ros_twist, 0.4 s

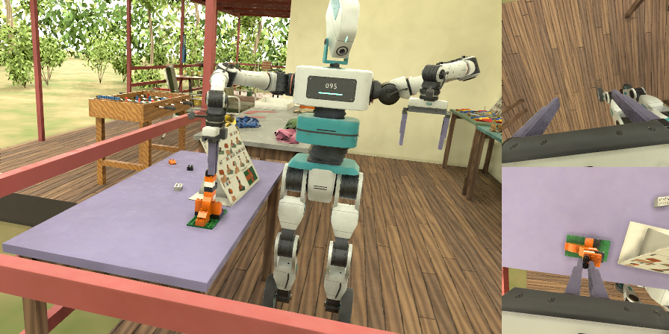R 586 -363 190, 0 0 -100, -100 -1 0, 14. L 329 362 326, 0 0 -100, 0 -100 0, 128. Base. Camera 1999 101 618, -94 -21 -26, -24 97 7

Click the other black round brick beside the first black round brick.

right_twist: {linear: {x: 0.000, y: 0.000, z: -0.022}, angular: {x: -0.02, y: -0.01, z: 0.00}}
right_gripper: {position: 0.000}
left_twist: {linear: {x: 0.000, y: 0.000, z: 0.000}, angular: {x: 0.00, y: 0.00, z: 0.00}}
left_gripper: {position: 0.128}
cmd_vel: {linear: {x: 0.000, y: 0.000}, angular: {z: 0.000}}
